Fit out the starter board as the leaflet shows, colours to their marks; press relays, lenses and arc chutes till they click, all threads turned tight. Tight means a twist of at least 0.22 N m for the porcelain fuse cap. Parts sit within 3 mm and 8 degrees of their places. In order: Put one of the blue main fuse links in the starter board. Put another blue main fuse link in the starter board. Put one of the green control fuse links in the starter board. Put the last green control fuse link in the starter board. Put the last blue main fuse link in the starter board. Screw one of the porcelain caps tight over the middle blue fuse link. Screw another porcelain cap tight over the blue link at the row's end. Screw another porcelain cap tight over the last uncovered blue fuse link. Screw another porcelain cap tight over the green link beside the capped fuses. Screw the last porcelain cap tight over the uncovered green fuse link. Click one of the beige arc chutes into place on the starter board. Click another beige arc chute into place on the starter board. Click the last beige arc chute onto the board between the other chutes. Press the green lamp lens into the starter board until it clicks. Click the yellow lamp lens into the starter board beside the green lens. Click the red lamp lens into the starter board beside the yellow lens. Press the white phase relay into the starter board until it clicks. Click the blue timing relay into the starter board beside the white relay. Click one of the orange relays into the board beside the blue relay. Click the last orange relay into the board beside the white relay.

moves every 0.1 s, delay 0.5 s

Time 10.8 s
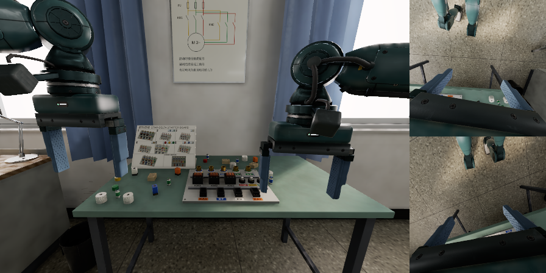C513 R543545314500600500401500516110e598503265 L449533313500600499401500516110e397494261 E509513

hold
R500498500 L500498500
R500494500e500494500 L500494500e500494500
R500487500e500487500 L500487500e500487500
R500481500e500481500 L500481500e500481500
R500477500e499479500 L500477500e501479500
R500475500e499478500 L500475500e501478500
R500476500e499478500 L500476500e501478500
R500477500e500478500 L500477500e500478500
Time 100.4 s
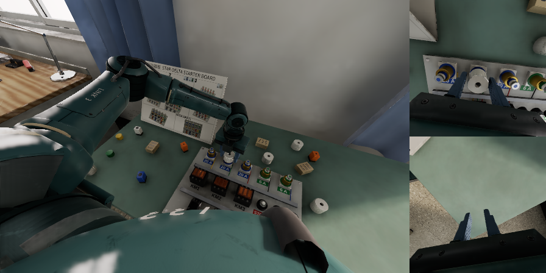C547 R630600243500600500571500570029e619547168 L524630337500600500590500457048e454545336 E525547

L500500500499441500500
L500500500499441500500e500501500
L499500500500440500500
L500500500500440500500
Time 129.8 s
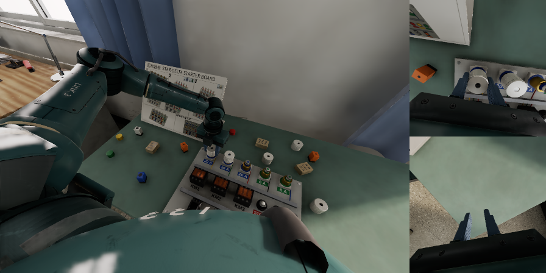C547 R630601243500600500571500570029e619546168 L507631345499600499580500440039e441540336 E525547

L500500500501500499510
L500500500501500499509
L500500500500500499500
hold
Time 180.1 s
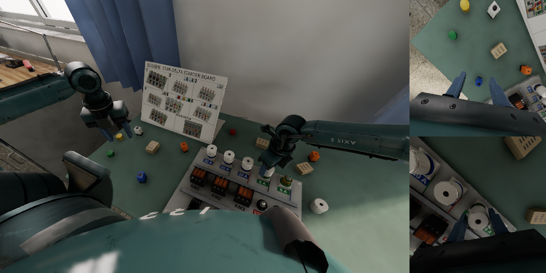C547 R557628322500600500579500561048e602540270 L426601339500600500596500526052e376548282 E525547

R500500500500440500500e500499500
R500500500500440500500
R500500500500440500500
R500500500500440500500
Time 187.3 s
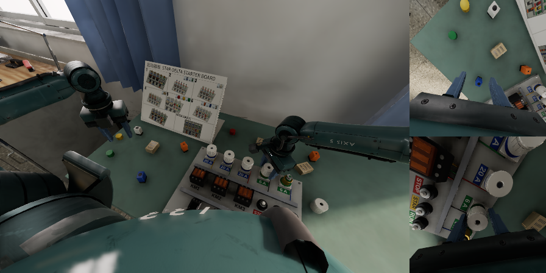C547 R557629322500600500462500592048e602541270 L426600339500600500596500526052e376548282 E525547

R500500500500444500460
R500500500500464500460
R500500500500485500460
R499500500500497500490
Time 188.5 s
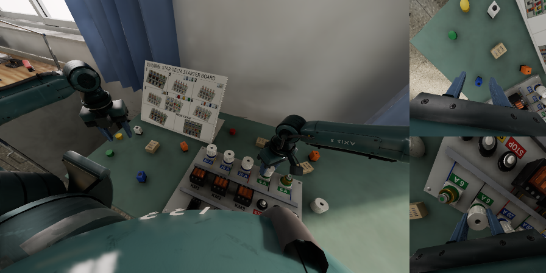C547 R558628322500600500405500469039e602541270 L426600339500600500596500526052e376548282 E525547

R499500500501561500500
R499500500500562500500
R499500500500562500500
R499500500501560500500
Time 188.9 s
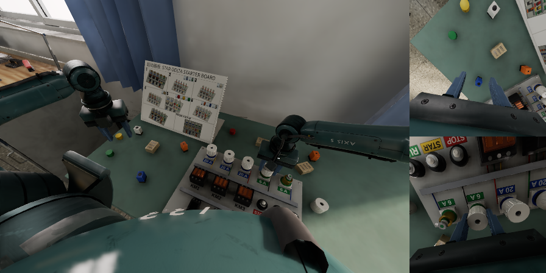C547 R558629322500600500414500550039e602541270 L426600339500600500596500526052e376548282 E525547

R499500500500561500500e499497501
R499500500500561500500
R499500500500561500500
R499500500500561500500
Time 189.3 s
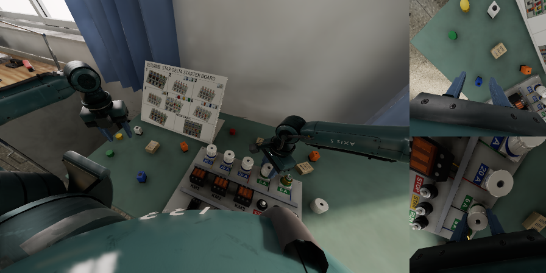C547 R558629322500600500483500599039e602541270 L426600339500600500596500526052e376548282 E525547

R499500500500560500500
R499500500500560500500e499497502
R499500500500560500500
R499501500500560500500
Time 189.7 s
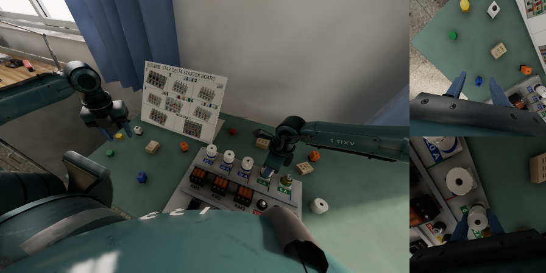C547 R558629322500600500564500577039e602541271 L426600339500600500596500526052e376548282 E525547

R499501500500561500500
R499501500500560500500
R499501500500560500500e497496502
R499501500500561500500
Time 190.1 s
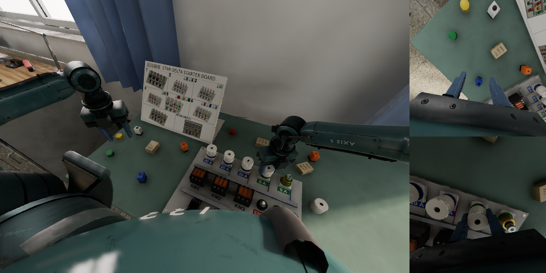C547 R558629322500600500600500501039e602540271 L426600339500600500596500526052e376548282 E525547

R499501500500560500500
R499501500500560500500
R499501500500556500500
R499500500500536500500
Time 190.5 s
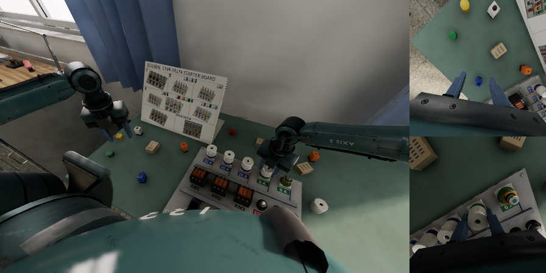C547 R558630322500600500566500425039e601540271 L426601339500600500596500526052e376548282 E525547

hold
hold
R499500500500500500500
hold
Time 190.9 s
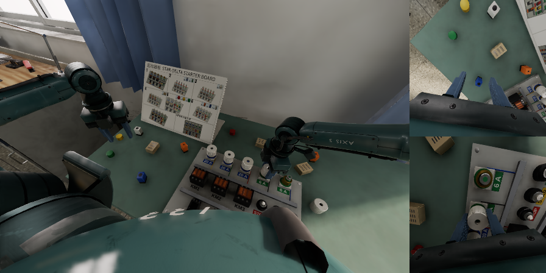C547 R558630322500600500485500401039e601539271 L426601339500600500596500526052e376548282 E525547

hold
R499500500500499500510
hold
hold
hold
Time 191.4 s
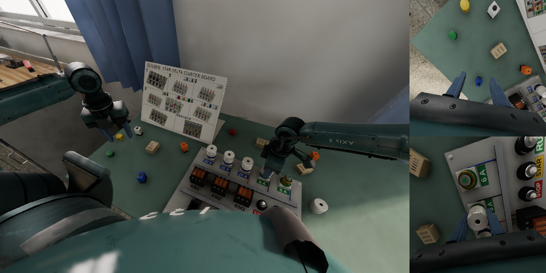C547 R558630322500600500454500411039e601539271 L426601339500600500596500526052e376548282 E525547

R501500500500496500500
R501501500500476500500
R500502500500454500500
R500502500500442500500e498499501
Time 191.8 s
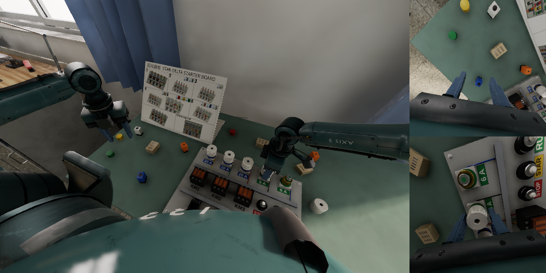C547 R557630322500600500454500411049e601539271 L426601339500600500596500526052e376548282 E525547

R500501500500440500500
R500499500500440499500
R500499500500440500500
R500500500500440500500
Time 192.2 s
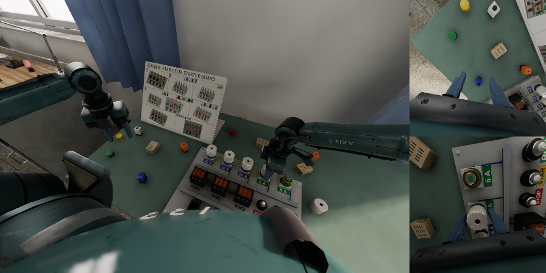C547 R557630322500600500475500403049e601539271 L426601339500600500596500526052e376548282 E525547

R501501501500440500500
R500500500500439500500
R500500500500440500500e500500501
R500500500500440500500
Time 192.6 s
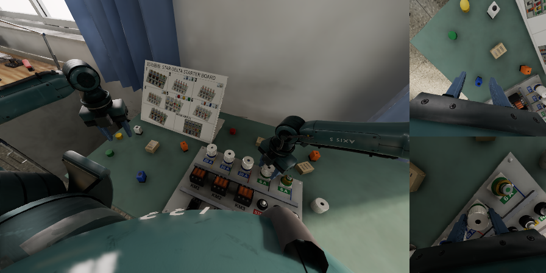C547 R557629322500600500557500418049e601538271 L426599339500600500596500526052e376548282 E525547

R500500500500440500500
R500501499500440500500
R500500500500440500500
R500500500500440500500
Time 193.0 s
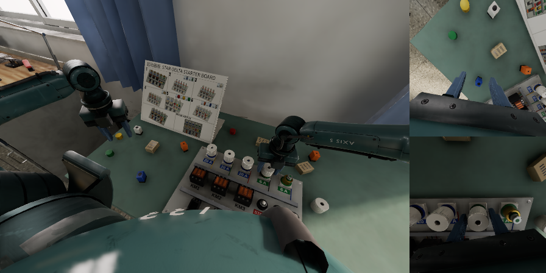C547 R557629322500600500600500490049e601540271 L426600339500600500596500526052e376548282 E525547

R500500501500444500460e499499501
R500500500500464500460
R500500500500485500460
R500499500500497500490
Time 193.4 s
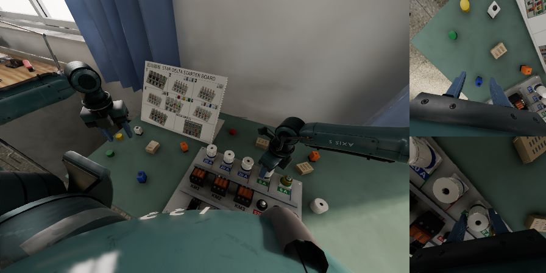C547 R557630322500600500572500569049e602541271 L426600339500600500596500526052e376548282 E525547

R500499500500504500490
R500500500500523500490
R500500500500544500500
R500500500500556500500
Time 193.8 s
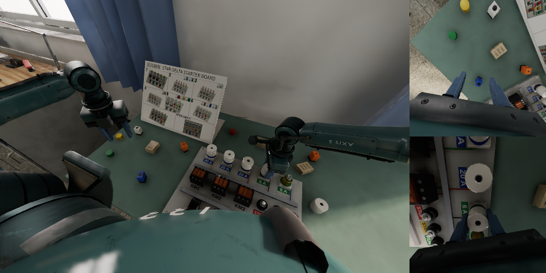C547 R557630322500600500516500599039e602541271 L426600339500600500596500526052e376548282 E525547

R500500500500558500500
R500500500500557500500
R500500500500558500500e499496501
R499500500500558500500
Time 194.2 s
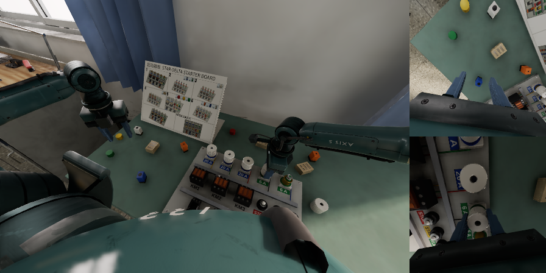C547 R557630322500600500536500593038e602541271 L426600339500600500596500526052e376548282 E525547

R499500500500558500500
R499500500500558500500
R499500500500558500500
R499500500500557500500
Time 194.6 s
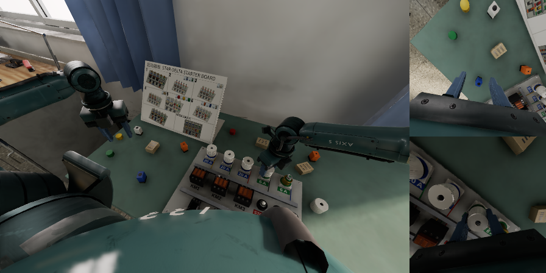C547 R558630322500600500593500537038e602541271 L426600339500600500596500526052e376548282 E525547

R499500500500554500500
R499500500500534500500e499497501
R499500500500514500500
hold
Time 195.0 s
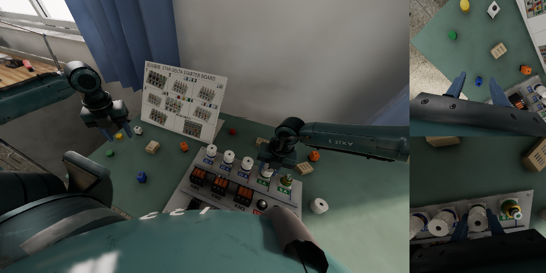C547 R558630322500600500590500456038e601541271 L426600339500600500596500526052e376548282 E525547

hold
R499501500500501500514
hold
R499502500
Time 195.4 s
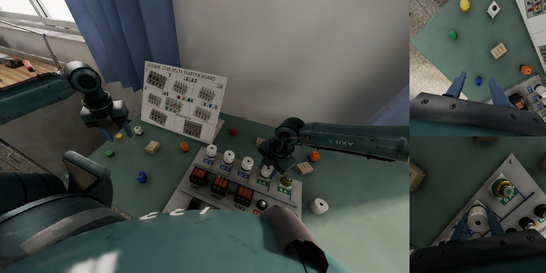C547 R558631322500600500549500413038e601541271 L426601339500600500596500526052e376548282 E525547

R500501500
hold
hold
hold
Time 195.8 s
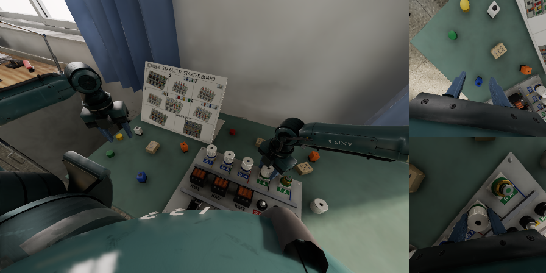C547 R557631322500600500548500412048e601540271 L426601339500600500596500526052e376548282 E525547

hold
R500491500
R501481499500498500500
R505474496500491500500
R510473492500482500510
R517480487500469500500
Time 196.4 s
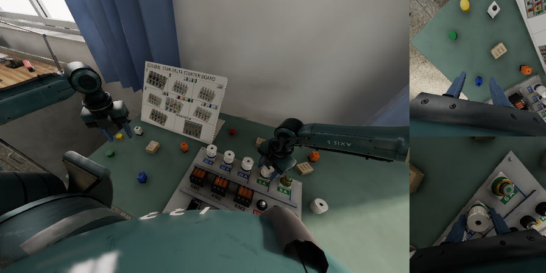C547 R557631322500600500547500412052e601541271 L426601339500600500596500526052e376548282 E525547

R524489482500457500500
R528496479500451500500e522493476
R529499478500448500500
R529500477500447500500
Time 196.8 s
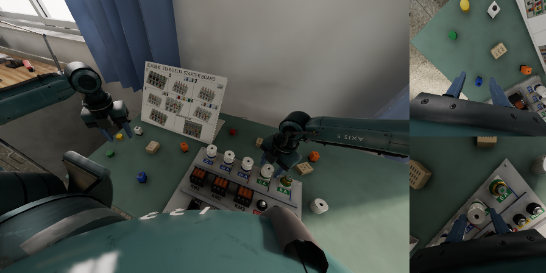C547 R559623321500600500555500416052e603537270 L426601339500600500596500526052e376548282 E525547

R528500477500447500500
R529501477499447499500
R528501478499448499500e516498473
R528500479500448500500e514497473
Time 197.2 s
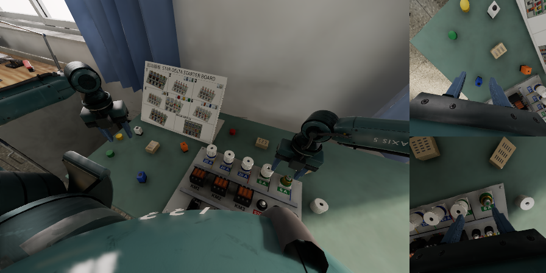C547 R569618313500600500593500463062e611532261 L426600339500600500596500526052e376548282 E525547

R527500480500451500500
R524504481500456500500
R520508484500462500500
R515513488499472500500
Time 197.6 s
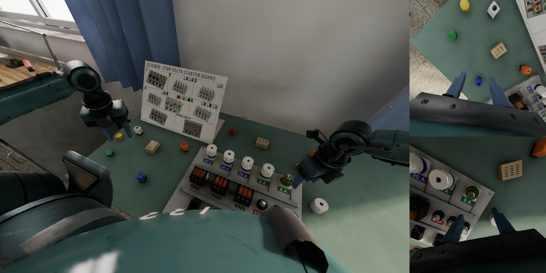C547 R581618304500600500593500537062e620532249 L426600339500600500596500526052e376548282 E525547

R511517492499481500500
R506517496500489500500
R502513499
R500507500
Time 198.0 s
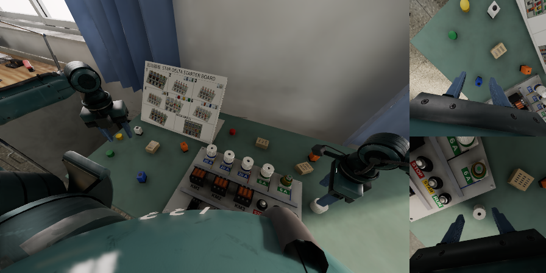C547 R591620296500600501549500587062e625532238 L426600339500600500596500526052e376548282 E525547

R500502500500500500500
hold
hold
hold
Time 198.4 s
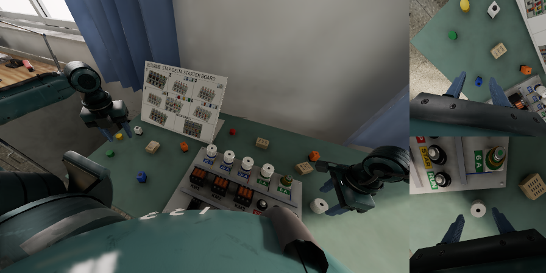C547 R595626293500600500526500597062e627535234 L426600339500600500596500526052e376548282 E525547

R500507501500500500490
R500515501
R501522500
R501522500
R501518500
R500512500
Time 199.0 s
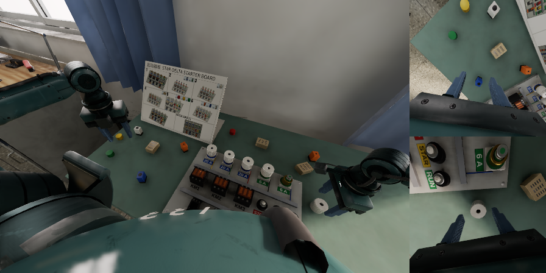C547 R595627293500600500526500597062e627536234 L426600339500600500596500526052e376548282 E525547

R500506500
hold
hold
R500499500500500500460
